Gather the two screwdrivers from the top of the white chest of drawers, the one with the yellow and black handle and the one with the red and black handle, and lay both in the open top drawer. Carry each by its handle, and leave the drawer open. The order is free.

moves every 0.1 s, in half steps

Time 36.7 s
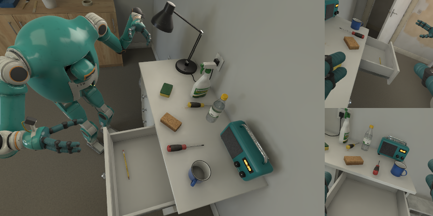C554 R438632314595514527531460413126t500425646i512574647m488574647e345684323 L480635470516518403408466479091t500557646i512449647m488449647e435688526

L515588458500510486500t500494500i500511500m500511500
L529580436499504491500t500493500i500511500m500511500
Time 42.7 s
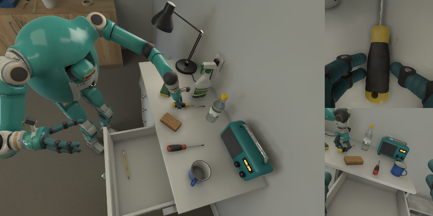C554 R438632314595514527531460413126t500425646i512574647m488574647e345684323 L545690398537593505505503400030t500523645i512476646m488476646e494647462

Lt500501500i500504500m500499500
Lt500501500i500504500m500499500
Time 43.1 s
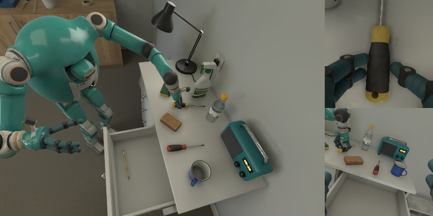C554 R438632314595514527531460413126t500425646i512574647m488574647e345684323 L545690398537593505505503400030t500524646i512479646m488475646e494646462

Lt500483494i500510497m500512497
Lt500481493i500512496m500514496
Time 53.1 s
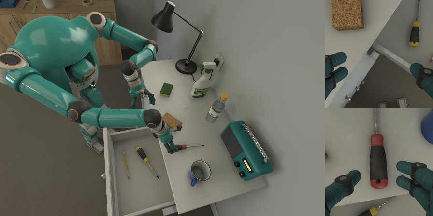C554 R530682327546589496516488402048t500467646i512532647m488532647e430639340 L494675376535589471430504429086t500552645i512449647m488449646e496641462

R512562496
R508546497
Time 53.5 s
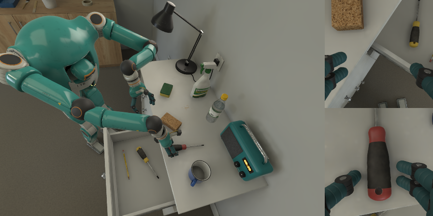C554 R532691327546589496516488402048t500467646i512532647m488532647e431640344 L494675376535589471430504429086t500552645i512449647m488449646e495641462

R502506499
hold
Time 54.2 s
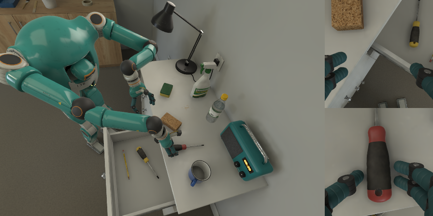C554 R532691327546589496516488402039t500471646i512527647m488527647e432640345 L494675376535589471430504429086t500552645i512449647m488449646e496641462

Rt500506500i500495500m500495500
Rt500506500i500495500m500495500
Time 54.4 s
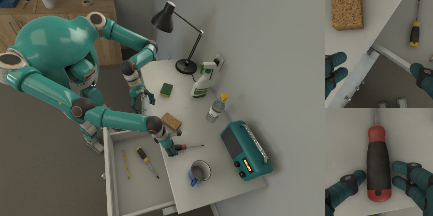C554 R532691327546589496516488402035t500474646i512526647m488526647e432640345 L494675376535589471430504429086t500552645i512449647m488449646e496641462

Rt500506500i500495500m500495500
Rt500501500i500495500m500499500
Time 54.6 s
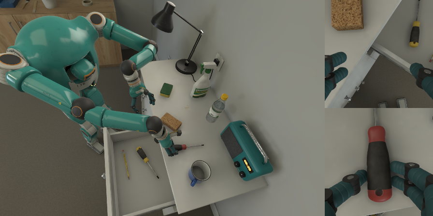C554 R532691327546589496516488402029t500477646i512523647m488523647e432640345 L494675376535589471430504429086t500552645i512449647m488449646e496641462

Rt500507497i500495498m500495498
R500500500t500519492i500487495m500486495
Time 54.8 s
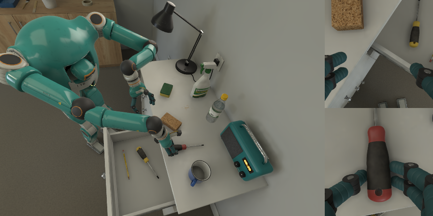C554 R532691327546589496516488402028t500477646i512522647m488523647e432640345 L494675376535589471430504429086t500552645i512449647m488449646e496641462

Rt500530485i500479491m500477491
Rt500531484i500476490m500476490
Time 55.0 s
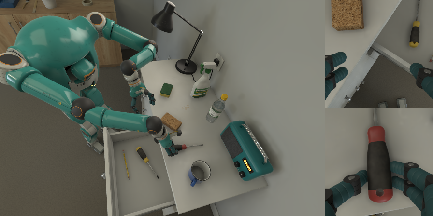C554 R532691327546589496516488402026t500479645i512522646m488522646e432640345 L494675376535589471430504429086t500552645i512449647m488449646e496641462

R498496501t500530485
R495474503t500529486
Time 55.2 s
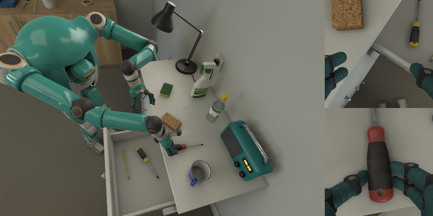C554 R531690327546589496516488402025t500480644i512522646m488522646e431640344 L494675376535589471430504429086t500552645i512449647m488449646e496641462

R492450503m500475490
R488432504502500499500
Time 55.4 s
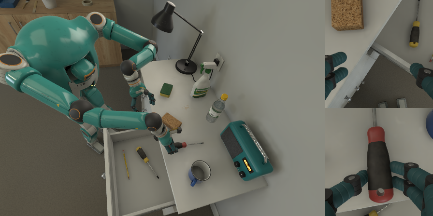C554 R531685327546589496516487402025t500479644i512521646m488522646e430640342 L494675376535589471430504429086t500552645i512449647m488449646e496641462

R486428505
R491452504
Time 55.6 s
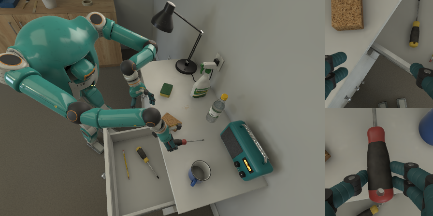C554 R529676328547588497516488402025t500479644i512521646m488522646e429640340 L494675376535589471430504429086t500552645i512449647m488449646e496641462

hold
hold
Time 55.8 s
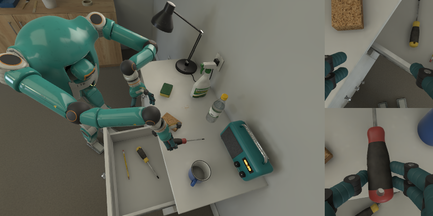C554 R529675328547588497516488402025t500479644i512521646m488522646e429640339 L494675376535589471430504429086t500552645i512449647m488449646e496641462

hold
R479502490500508500500
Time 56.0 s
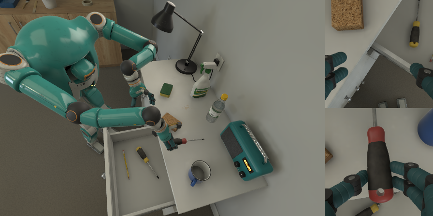C554 R528675328546588496515488402025t500479644i512521646m488522646e429639339 L494675376535589471430504429086t500552645i512449647m488449646e496642462

R452508480499518498500
R428516470500526497500e438570446
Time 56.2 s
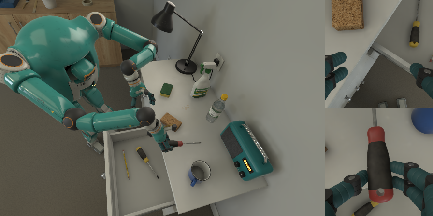C554 R522677325547588492506488401025t500479644i512521646m488522646e425645335 L494675376534589471430504429086t500552645i512449647m488449646e495641462

R413518463500530497500
R407518460499532496500
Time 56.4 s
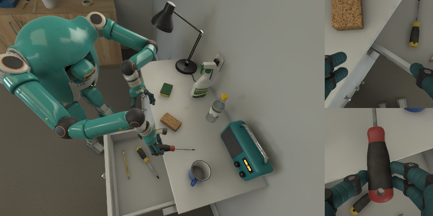C554 R514678322547588488497488401025t500479644i512521646m488522646e417653329 L494675376535589471430504429086t500552645i512449647m488449646e495641462

R405518459499534496500
R406518456500534497500
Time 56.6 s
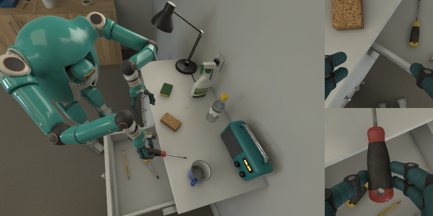C554 R501680316546586480481487403025t500479644i512521646m488522646e408660325 L494675376535589471430504429086t500552645i512449647m488449646e495641462

R409518454500534497500
R412520447499534498500
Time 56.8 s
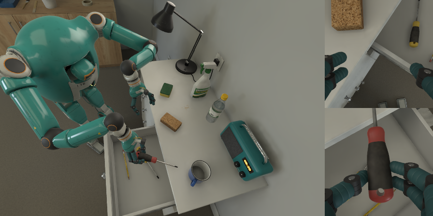C554 R493682312545586476472488405025t500479644i512521646m488522646e401666322 L494675376535589471430504429086t500552645i512449647m488449646e495641462

R427526444499534498500e442526480
R474548455500534497500
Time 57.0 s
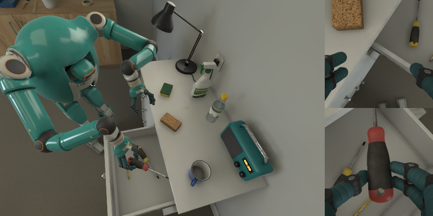C554 R485685306542585470460488409025t500479644i512521646m488522646e394669320 L494675376535589471430504429086t500552645i512449647m488449646e495641462

R519574472500532497500
R530594487499526498500
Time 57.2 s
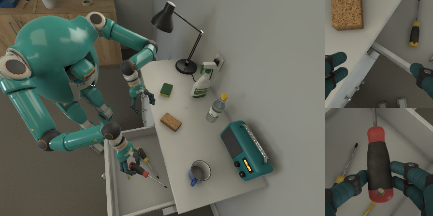C554 R487695302538585464446489416025t500479644i512521646m488522646e394671322 L494675376535589471430504429086t500552645i512449647m488449646e495641462

R518602495497520500500
R506606498e494530526
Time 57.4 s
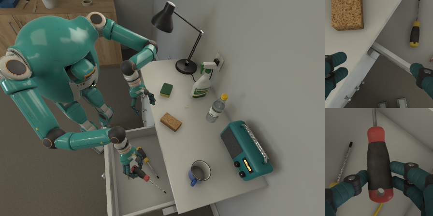C554 R488707301536585461441488420025t500479644i512521646m488522646e395675326 L494675376535589471430504429086t500552645i512449647m488449646e495641462

R504604499499502498500e488526521
R503594500e489524520
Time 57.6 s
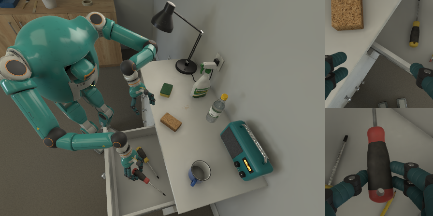C554 R489718301536585461441488420025t500479644i512521646m488522646e394677328 L494675376535589471430504429086t500552645i512449647m488449646e495641462

R501578502e494520519
R498556501e498514514
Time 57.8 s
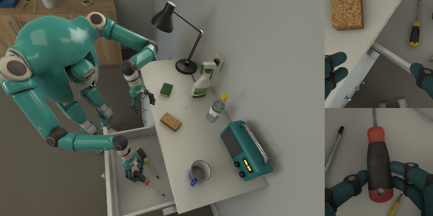C554 R489726301536585461441488420025t500479644i512521646m488522646e393679330 L494675376535589471430504429086t500552645i512449647m488449646e496642462

R500536503e499508508
R501518502
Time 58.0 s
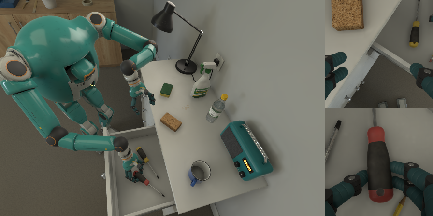C554 R489729301536585461441488420025t500479644i512521646m488522646e393680331 L494675376535589471430504429086t500552645i512449647m488449646e496641462

R500506500
hold
hold
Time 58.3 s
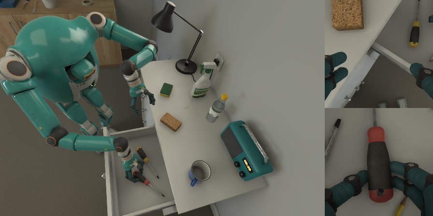C554 R489729301536585461441488420025t500479644i512521646m488522646e393681331 L494675376535589471430504429086t500552645i512449647m488449646e496641462

R500502500
R500506500
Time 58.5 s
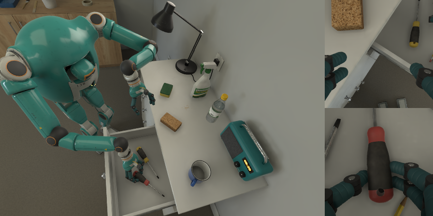C554 R489730301536585461441488420025t500479644i512521646m488522646e393681331 L494675376535589471430504429086t500552645i512449647m488449646e496641462

R500510500
R500510500
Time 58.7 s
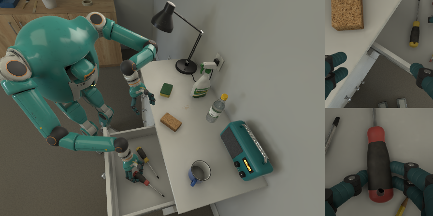C554 R489731301536585461441488420025t500480644i512521646m488522646e393681332 L494675376535589471430504429086t500552645i512449647m488449646e496641462

R500512500
R500500500
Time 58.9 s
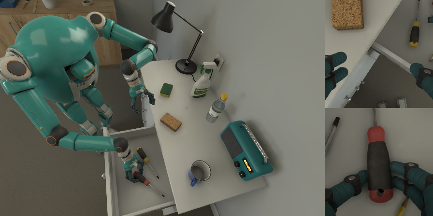C554 R489731301537584461441488420025t500479644i512521646m488522646e393681332 L494675376535589471430504429086t500552645i512449647m488449646e495641462

hold
hold
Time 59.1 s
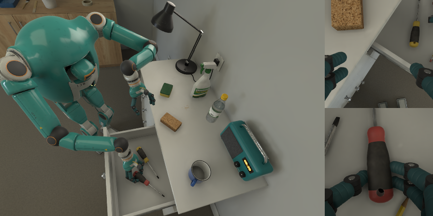C554 R489731301536585461441488420025t500479644i512521646m488522646e393681332 L494675376534589471430504429086t500552645i512449647m488449646e496642462

hold
Rt500528487i500475490
R500500500
Rt500515495i500487496m500487496
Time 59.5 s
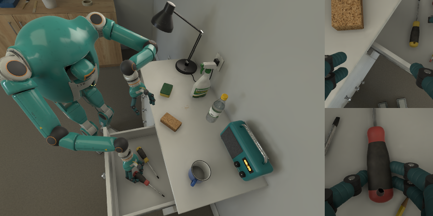C554 R489730301536585461441488420025t500479644i512521646m488522646e393681332 L494675376535589471430504429086t500552645i512449647m488449646e496642462

R498500501t500501500i500500501m500499500
Rt500499500i500502500m500501500
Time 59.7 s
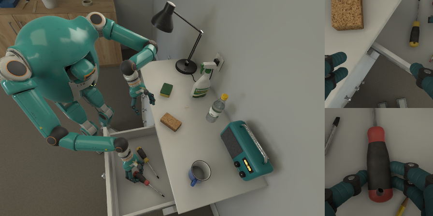C554 R489730301536585461441488420027t500478645i512522647m488523646e393681332 L494675376535589471430504429086t500552645i512449647m488449646e496641462

Rt500498500i500503500m500503500
Rt500497499i500503499m500503499
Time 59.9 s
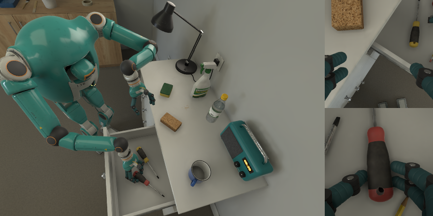C554 R489730301536585461441488420030t500477645i512524647m488524646e393681332 L494675376535589471430504429086t500552645i512449647m488449646e496641462

Rt500492500i500508500m500508500
R500498500t500481500i500515500m500515500
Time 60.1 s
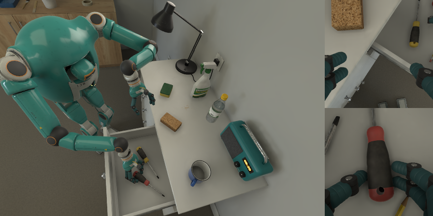C554 R489731301536585461441488420035t500474645i512526646m488527646e393681332 L494675376535589471430504429086t500552645i512449647m488449646e496642462

R500494500t500473500i500522500m500522500
R500482500t500472499i500519500m500519500
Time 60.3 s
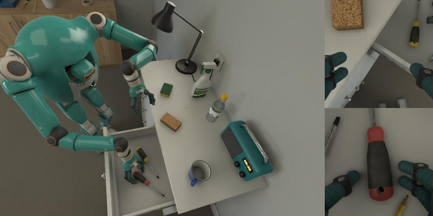C554 R489730301536585461441488420060t500460645i512537647m488538646e393681332 L494675376535589471430504429086t500552645i512449647m488449646e496641462

R502464499t500486500m500512500
R502438499t500497500
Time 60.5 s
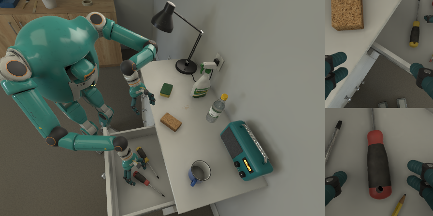C554 R489726301536585461441488420085t500446645i512548647m488548646e393680331 L494675376535589471430504429086t500552645i512449647m488449646e496642462

R502410499t500503501
R498396501e512472475
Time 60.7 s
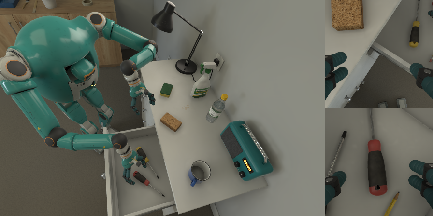C554 R489717301537584461441488420085t500447645i512549647m488549646e394679329 L494675376535589471430504429086t500552645i512449647m488449646e496641462

R495392503i500501500e513468474
R492392506e514468475
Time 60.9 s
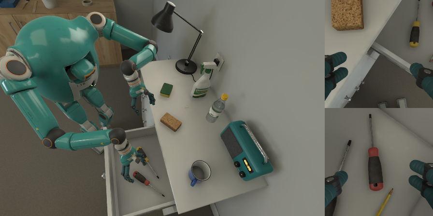C554 R488705302537584461441488420084t500448646i512549647m488549646e395675326 L494675376535589471430504429086t500552645i512449647m488449646e496641462

R486394507
R479396512
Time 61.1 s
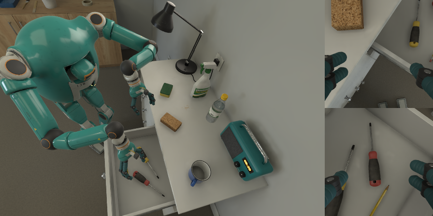C554 R486693303537584461441488420084t500448646i512550647m488549646e396672324 L494675376534589471430504429086t500552645i512449647m488449646e496642462

R470396516
R458414524
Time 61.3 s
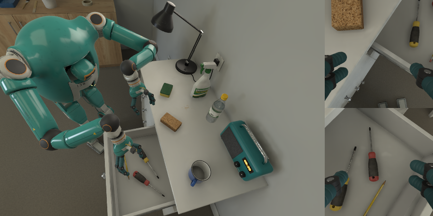C554 R483681304537584461441488420084t500448646i512550647m488549646e397669322 L494675376535589471430504429086t500552645i512449647m488449646e496642462

R449436528e493488486
R451460527
